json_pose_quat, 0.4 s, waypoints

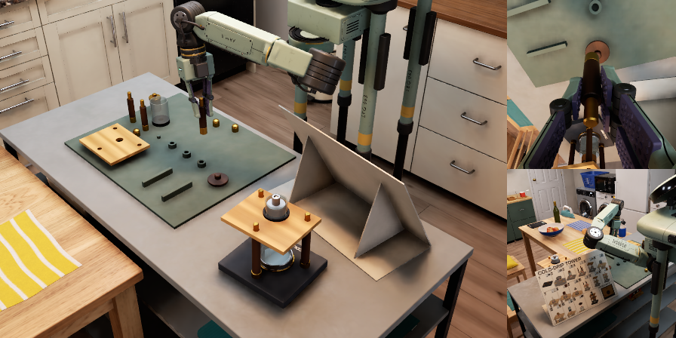R 614 -37 1023, 6 20 -98, -96 26 0, 18. Base. Camera 1470 1071 1828, -56 -59 -58, -72 69 -1
{"arm": {"position": [0.614, -0.037, 1.023], "rotation": [0.083, -0.604, 0.790, 0.061], "gripper": 0.018}, "base": [0.000, 0.000, 0.000]}

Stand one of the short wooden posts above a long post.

{"arm": {"position": [0.622, 0.117, 1.040], "rotation": [0.083, -0.604, 0.790, 0.064], "gripper": 0.009}}
